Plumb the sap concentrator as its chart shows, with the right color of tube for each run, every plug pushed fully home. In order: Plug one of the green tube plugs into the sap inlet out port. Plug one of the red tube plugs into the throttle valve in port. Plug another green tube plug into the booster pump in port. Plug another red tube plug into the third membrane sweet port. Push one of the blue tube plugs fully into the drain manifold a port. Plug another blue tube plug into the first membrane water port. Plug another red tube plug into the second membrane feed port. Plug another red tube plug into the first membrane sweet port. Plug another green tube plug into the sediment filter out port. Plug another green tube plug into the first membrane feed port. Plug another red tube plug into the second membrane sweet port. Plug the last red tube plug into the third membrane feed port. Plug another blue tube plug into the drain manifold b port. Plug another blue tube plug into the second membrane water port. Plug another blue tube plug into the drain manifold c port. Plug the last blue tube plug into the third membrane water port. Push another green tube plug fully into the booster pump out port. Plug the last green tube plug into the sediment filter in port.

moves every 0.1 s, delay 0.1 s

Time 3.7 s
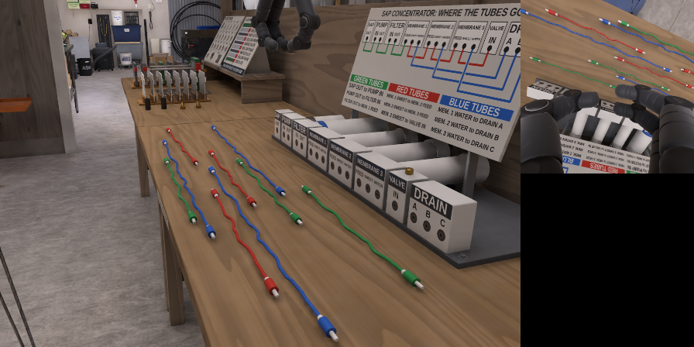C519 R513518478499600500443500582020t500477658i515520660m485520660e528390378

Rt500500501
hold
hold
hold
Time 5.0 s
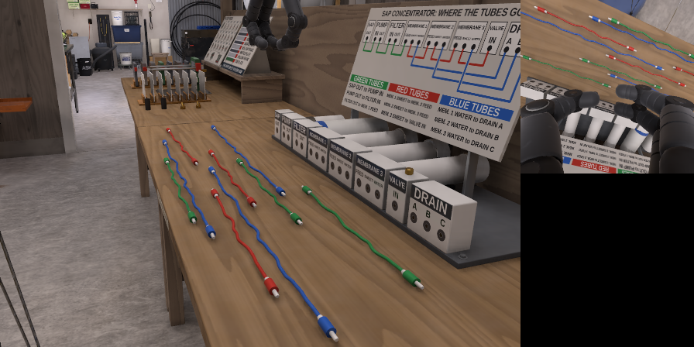C519 R506518492500600500443499582022t500477659i515521660m485521660e521389395

B511555498
B511560498
B512564498
B512567498
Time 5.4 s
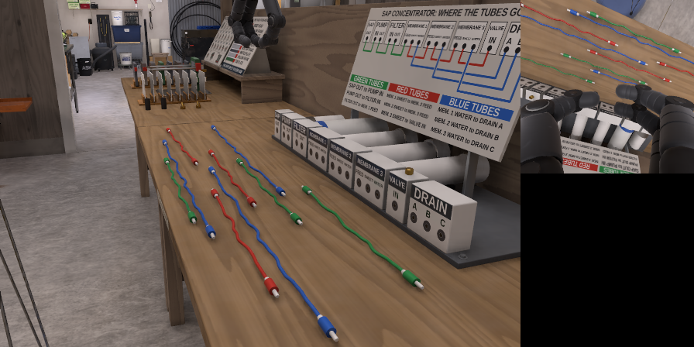C519 R496518514499600501443499582022t500477659i515521660m485521660e510390418

B512568499
B513568499
B513567498
B512564498
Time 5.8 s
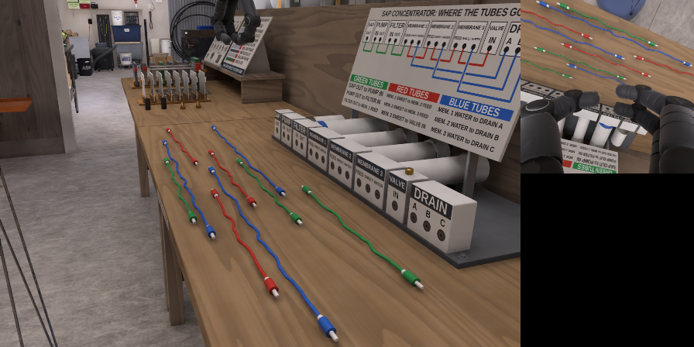C519 R484518542500600500444499583022t500477659i515521660m485521660e497389444

B511561499
B510556499
B509550498
B508544499
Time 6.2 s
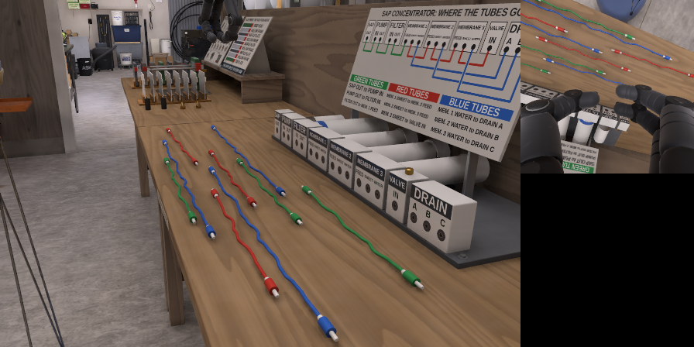C519 R474518565500600500444499583022t500477659i515521660m485521660e487389466

B507538499
B506530499
B504521499
R499499499 B502512500
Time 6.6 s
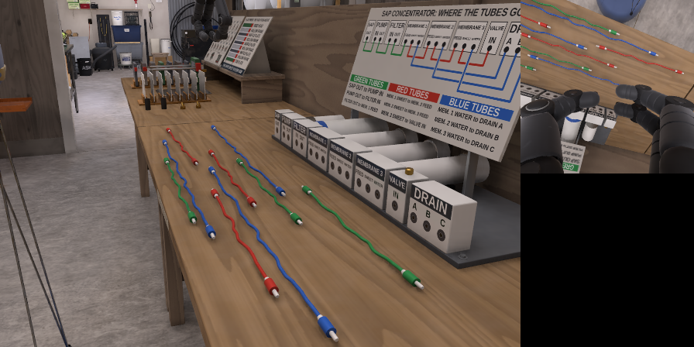C519 R468518579500600500444500583022t500477659i515521660m485521660e481390478

hold
hold
hold
hold
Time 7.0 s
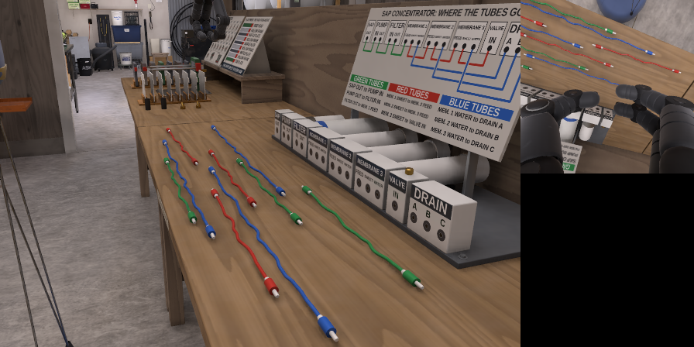C519 R467518580500600501444499583022t500477659i515521660m485521660e481390479

hold
R500506499500495500500
R503516494500488500500
R506527490500481500500
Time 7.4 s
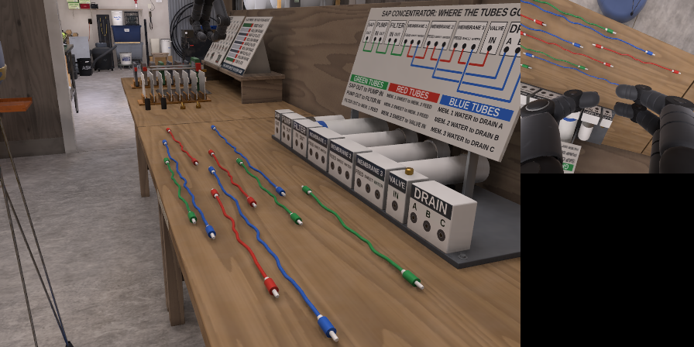C519 R468520580499600500440499580022t500477659i515521660m485521660e482391479

R508536487500475500500e508517499
R509541486500471500500e510521498
R510542486500469499500e516536493
R510543486500469499500e516538493
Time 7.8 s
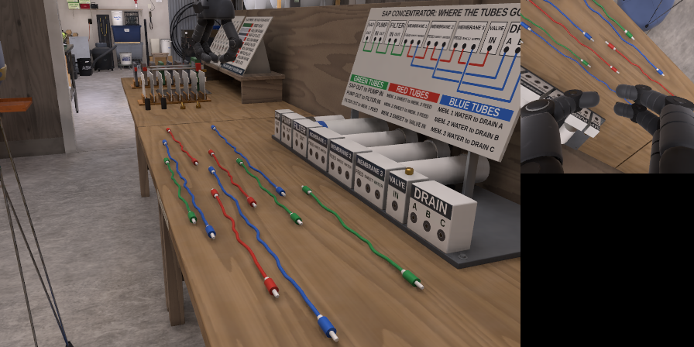C519 R472537574499600500413499550022t500477659i515521660m485521660e486402478

R510544485500470500500e515538491
R509542486501470500500e514541490
R509543486501469499500e512539490
R509542486501469499500e511542489
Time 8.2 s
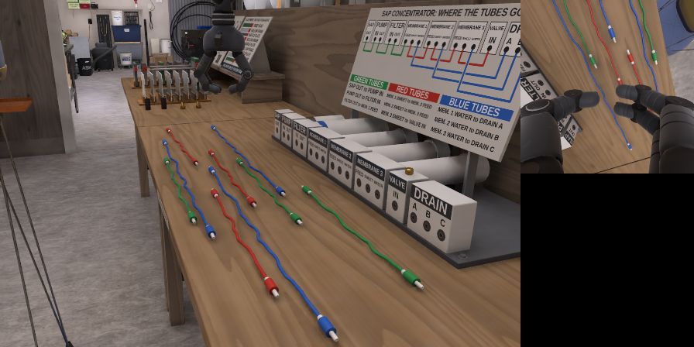C519 R477557567499600500400499505022t500477659i515521660m485521660e492418475

R509542486500470499500e510538489
R510541486500471499500e508537490
R509537488500473499500e508545484
R506528491501480500500e506543482
